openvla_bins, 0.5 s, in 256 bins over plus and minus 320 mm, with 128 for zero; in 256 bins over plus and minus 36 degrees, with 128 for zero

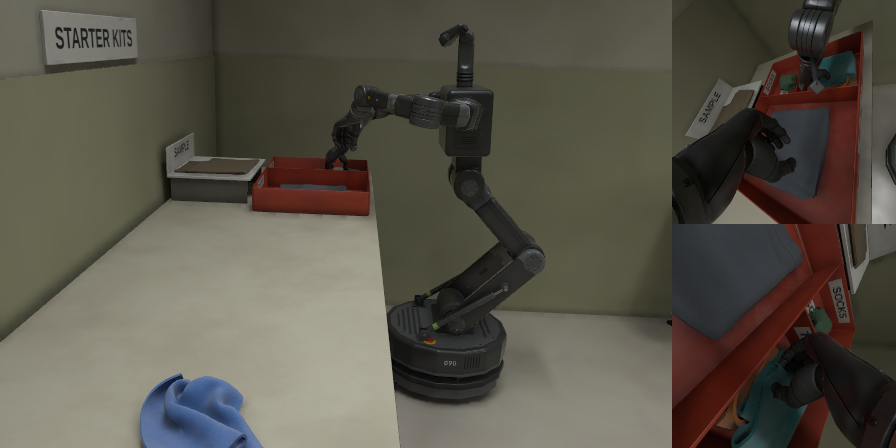R 14 -215 2573, 22 73 65, -97 24 6, 25, tips 15 26 124, 21 66 125, 4 67 125, -13 68 122, -28 69 109. L 47 -286 2251, -4 96 29, 62 25 -74, 22, tips 15 -28 124, 21 -66 125, 4 -65 125, -12 -66 122, -27 -68 109. Base. Camera 602, 4 -96 -29

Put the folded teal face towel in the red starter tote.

130 129 128 127 120 155 26 128 131 128 128 124 128 128 124 128 128 124 128 128 124 128 128 128 128 128 128 128 59 128 128 128 128 128 128 128 128 128 128 128 128 128 128 128 128 128 128
